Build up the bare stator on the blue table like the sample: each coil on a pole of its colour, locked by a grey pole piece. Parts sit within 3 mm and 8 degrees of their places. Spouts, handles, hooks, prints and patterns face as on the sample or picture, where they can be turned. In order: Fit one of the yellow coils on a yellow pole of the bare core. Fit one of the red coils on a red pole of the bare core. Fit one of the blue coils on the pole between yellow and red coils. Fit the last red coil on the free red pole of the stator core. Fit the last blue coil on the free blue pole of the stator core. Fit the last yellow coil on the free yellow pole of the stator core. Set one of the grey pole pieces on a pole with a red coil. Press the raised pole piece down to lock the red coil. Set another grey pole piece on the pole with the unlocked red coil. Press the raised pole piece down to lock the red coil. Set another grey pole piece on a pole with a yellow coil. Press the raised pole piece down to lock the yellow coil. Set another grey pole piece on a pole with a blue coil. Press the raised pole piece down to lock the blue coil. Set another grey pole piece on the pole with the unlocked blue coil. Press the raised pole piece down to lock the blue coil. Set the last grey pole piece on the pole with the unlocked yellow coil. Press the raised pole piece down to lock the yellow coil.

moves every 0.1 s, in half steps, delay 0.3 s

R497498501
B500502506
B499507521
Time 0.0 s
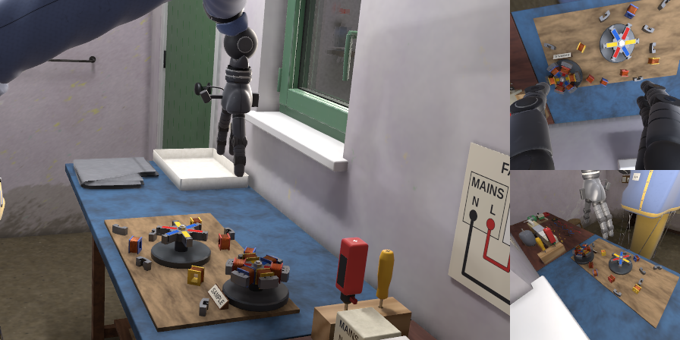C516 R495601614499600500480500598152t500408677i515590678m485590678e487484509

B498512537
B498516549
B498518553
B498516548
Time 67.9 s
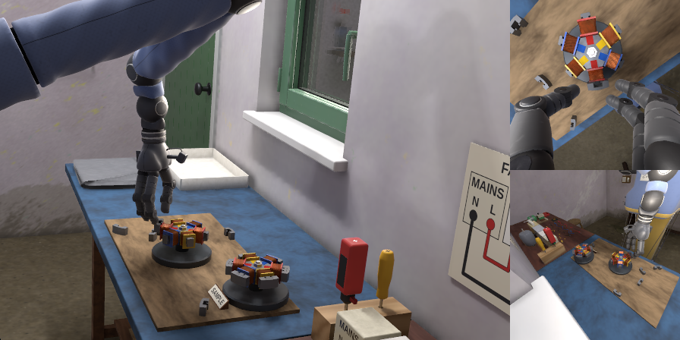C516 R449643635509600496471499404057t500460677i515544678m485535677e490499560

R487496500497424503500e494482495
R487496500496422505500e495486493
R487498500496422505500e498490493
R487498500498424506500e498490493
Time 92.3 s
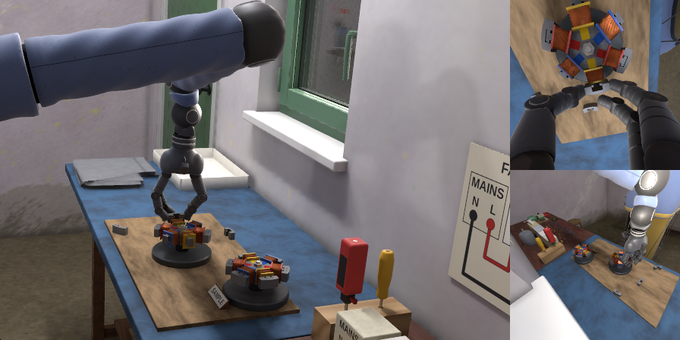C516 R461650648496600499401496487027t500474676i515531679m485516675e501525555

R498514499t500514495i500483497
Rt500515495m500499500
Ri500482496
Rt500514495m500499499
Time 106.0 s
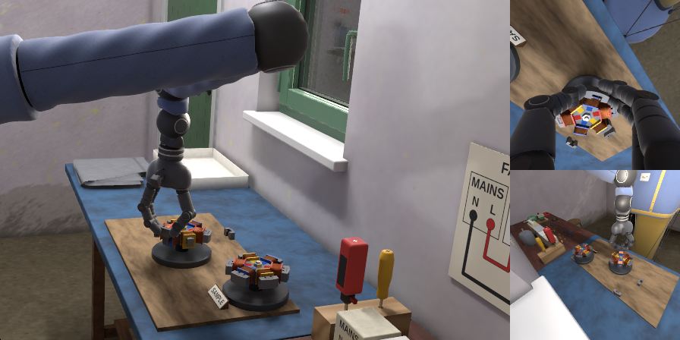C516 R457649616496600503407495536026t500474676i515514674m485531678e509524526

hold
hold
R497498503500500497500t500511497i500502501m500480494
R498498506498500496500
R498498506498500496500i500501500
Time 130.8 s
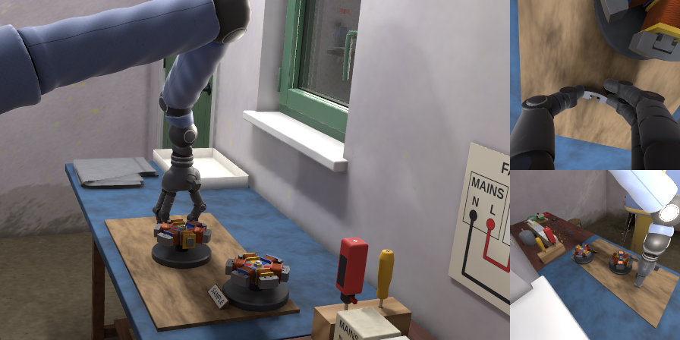C516 R460668668501600500418501443029t500473675i515520676m485531678e484517581

R507404464e504434451
R513406441499498502500t500515495i500501501m500475493e514434431
R520424420t500514495i500502501m500477493e523442417
R526446404497496503500t500512496i500503501m500478494e528454408
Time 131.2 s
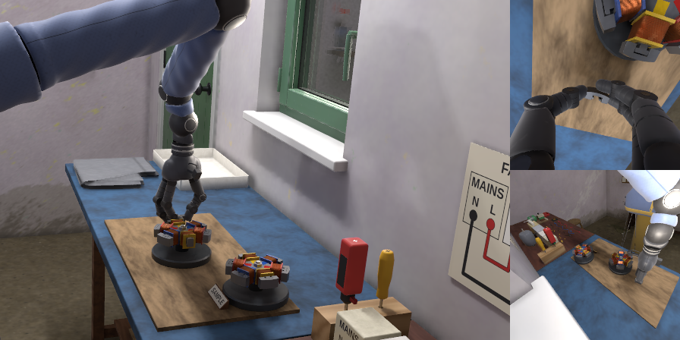C516 R461654666501600501418501443023t500476675i515510672m485533679e484505574

R526470394496494505500i500503501e533470405
R527488390496494505500t500511496m500477493e534484403
R528504393497496503500t500511497i500502501e532494409
R525516398497496503500e530502418
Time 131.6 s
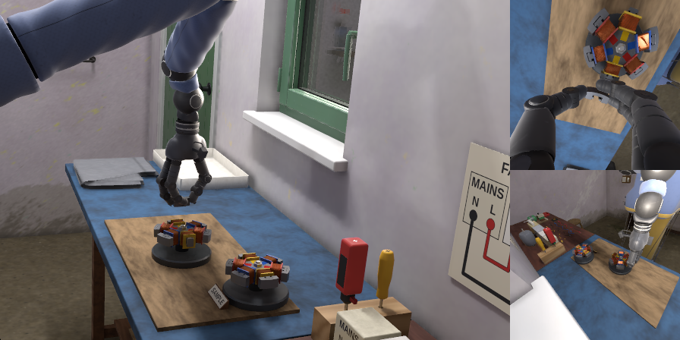C516 R465641650500600500419500441024t500476675i515511673m485533679e488495559

R521522416497496503500e524510437
R515522439
R509520461497498500500
R502516479t500511496i500501500m500479494
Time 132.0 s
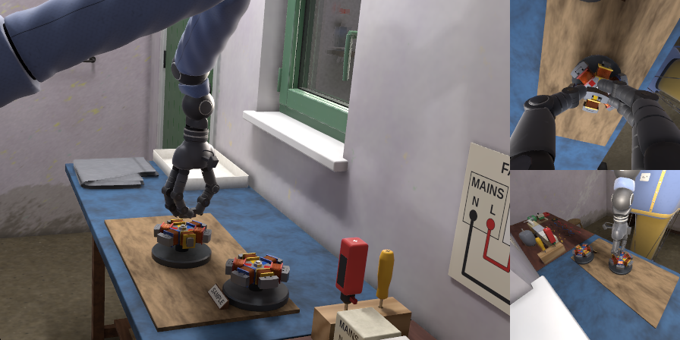C516 R472642624497600499422497438026t500474676i515513674m485532679e496493535

R501510490m500480494
hold
R498498499
R497498500
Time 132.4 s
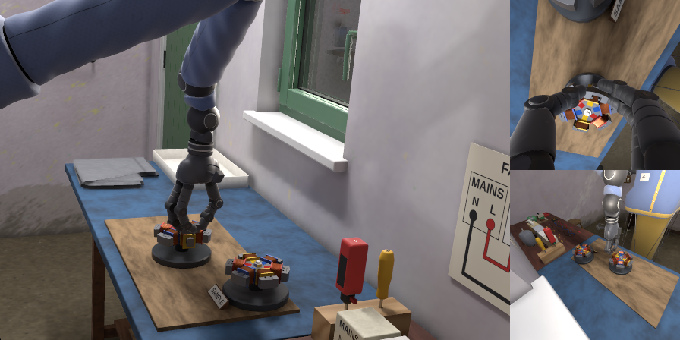C516 R474646616497600498423496437026t500474676i515514674m485531679e498495531

hold
hold
Rt500512496m500479494
hold
hold
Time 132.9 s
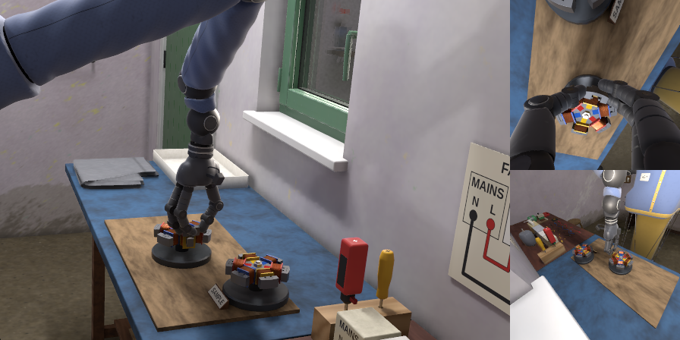C516 R474647615497600498423496437026t500474676i515514674m485531679e498495531

R497496503
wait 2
R497498500
hold
R497502500503500500500
R497508500
R497510500501500498500
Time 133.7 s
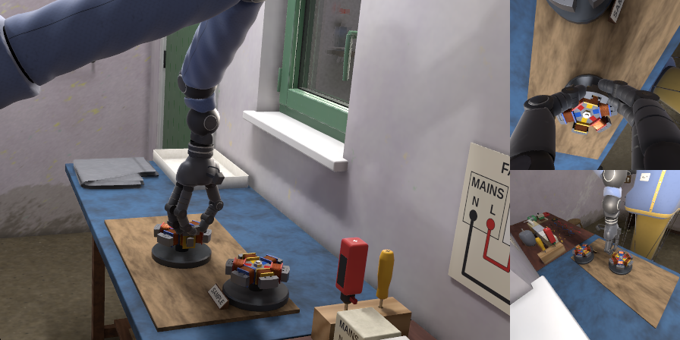C516 R474647616497600498423496437026t500474676i515514674m485531679e498495532

R497510500501500498500
R496508502
hold
hold
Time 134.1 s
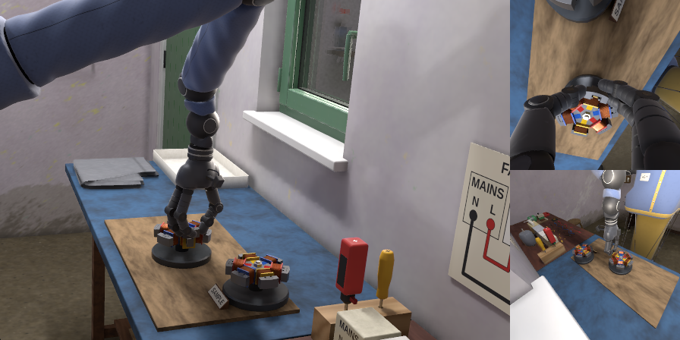C516 R474649616497600500423498437026t500474676i515514674m485531679e499497531

hold
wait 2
R499498502502500501500
R500500500504500501500
R498504499
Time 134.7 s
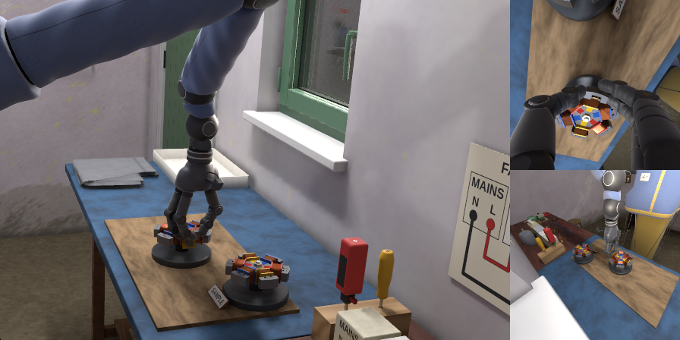C516 R474650616497600500423498437026t500474676i515514674m485531679e499497531

R497508500502498501500
R497512500
R497518500m500478493
hold
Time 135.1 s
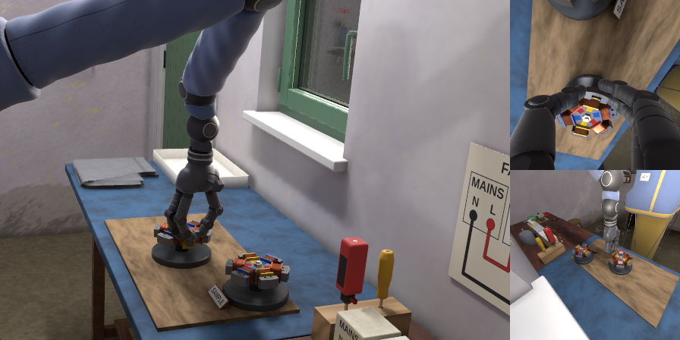C516 R474650616496600502423499436026t500475676i515514674m485532679e500499529

Rt500515495i500499500m500480495
Rt500517494i500497499m500479495
hold
Rm500477494
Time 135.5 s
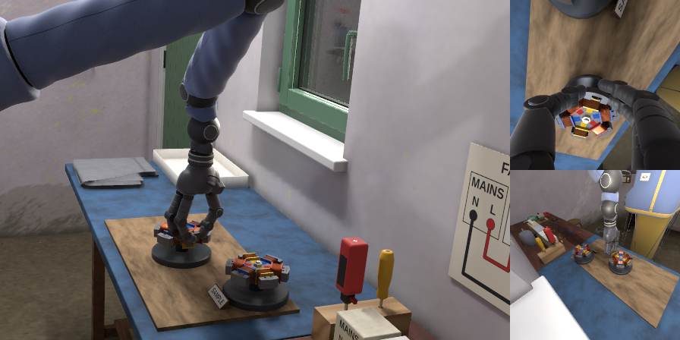C516 R474651616496600502423498436026t500475675i515514674m485532678e501500529

hold
Rt500512496m500482496
R497504500t500504499m500494499
R497498500t500499500i500501500m500501500e499496502
R497498500t500498500i500503500m500502500
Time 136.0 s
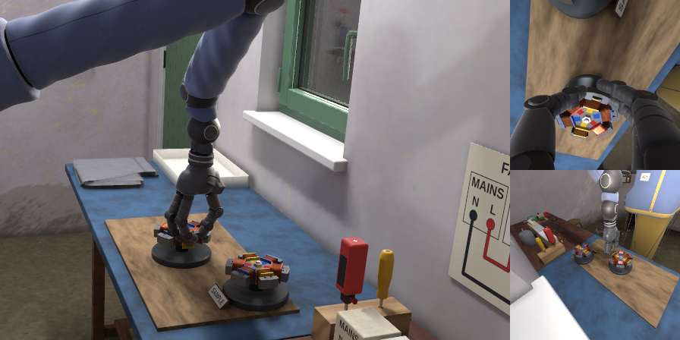C516 R475651616496600503423498436024t500476675i515512673m485533678e501500529

R496496502t500497500i500504501m500502500
R496482502t500496500i500505501m500503500
R497468500t500486501i500520503m500510499
R498462499500510500500i500522503m500507499
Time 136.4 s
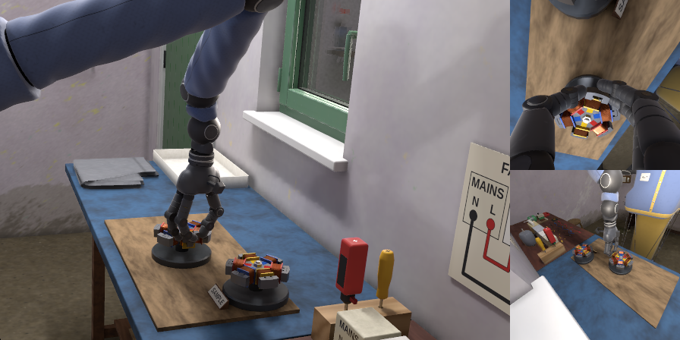C516 R475651616496600502423498436029t500473675i515514674m485535679e500499529

R498464496500524500500i500519503m500503500
R500474494499544502500t500496501i500510502m500498500e504498477
R500486494499564502500i500505501m500497500e508510478
R501494493499574502500e512518479
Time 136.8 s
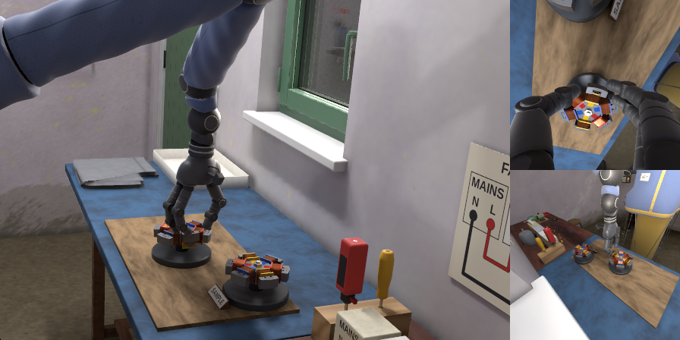C516 R475644615496600503418499443055t500461676i515534677m485543678e499495526

R499496492499576502500
R499496492497576500500i500501500
R499498492497576500500e510518485
R499498492497576500500
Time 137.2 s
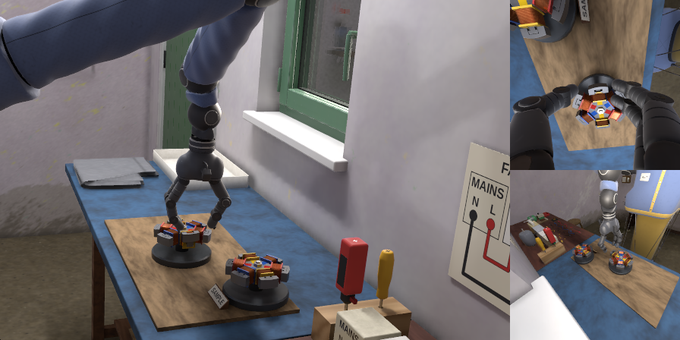C516 R475642613497600504400497493058t500459677i515539678m485540678e501497521

R498500490496576502500e509520489
R501502490496576502500e509520492
R499502492497576500500e509520492
R499502492496570499500
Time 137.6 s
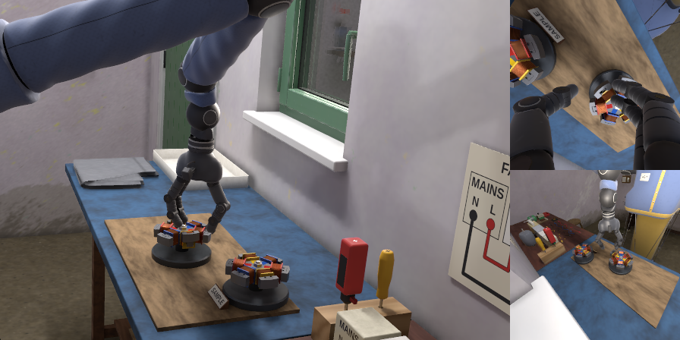C516 R476642611498600503413497550058t500459677i515539678m485540678e503501518

R499502492496562499500
R501506493497544500500
R500510494500522500500
R498506496500508500500
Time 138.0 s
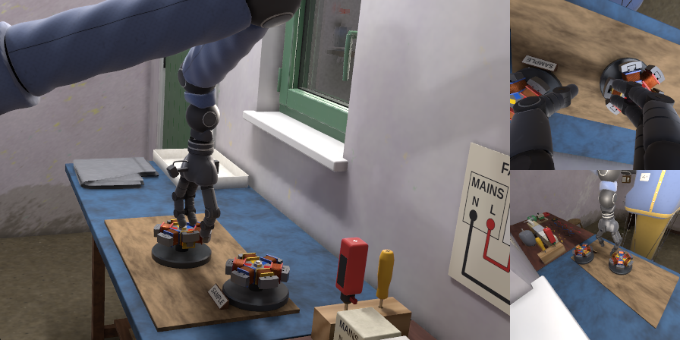C516 R476643609499600500451499587058t500459677i515539678m485540678e505505517

hold
hold
hold
hold
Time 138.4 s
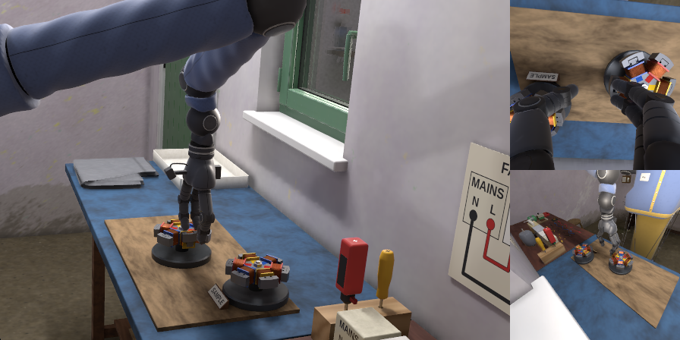C516 R476645608499600500460499592058t500459677i515539678m485540678e506507516

R496504502500500497500e498498509
R495510503498502496500
R495514503
R497516503
